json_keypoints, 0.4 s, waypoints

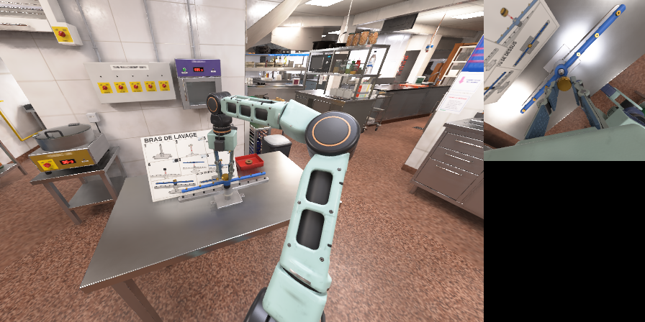R 497 -139 164, -1 0 -100, -68 -74 1, 31. Base. Camera -3 88 552, 73 -45 -51, -52 -85 0
{"arm": {"points": [498.7, -138.8, 284.4, 514.2, -119.9, 164.2, 479.8, -157.4, 164.7]}, "base": [0.0, 0.0, 0.000]}

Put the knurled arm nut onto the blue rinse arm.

{"arm": {"points": [501.3, -138.2, 286.5, 506.8, -130.9, 166.4, 493.3, -145.6, 166.5]}, "base": [0.4, -0.3, 0.000]}
